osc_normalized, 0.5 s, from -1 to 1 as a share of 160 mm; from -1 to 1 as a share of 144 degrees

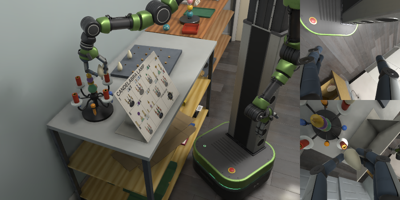R 766 -259 1087, -28 8 -96, -93 24 29, 26, tips 0 -21 145, 12 22 146, -12 22 147. L 20 223 665, -39 0 -92, -92 0 39, 126, tips 0 75 145, 12 -74 147, -12 -74 147. Base. Camera 1130 872 1810, -38 -68 -62, -84 53 -7

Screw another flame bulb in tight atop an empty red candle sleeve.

[0.006, 0.009, -0.176, -0.002, 0.002, 0.002, 0.82, 0.000, 0.000, 0.000, 0.000, 0.000, 0.000, 0.000, 0.000, 0.000, 0.000, 0.000, 0.000, 0.000, 0.000, 0.000, -1.00, 0.000, 0.000, 0.000, 0.000, 0.000, 0.000, 0.000, 0.000, 0.000, 0.000, 0.000, 0.000]
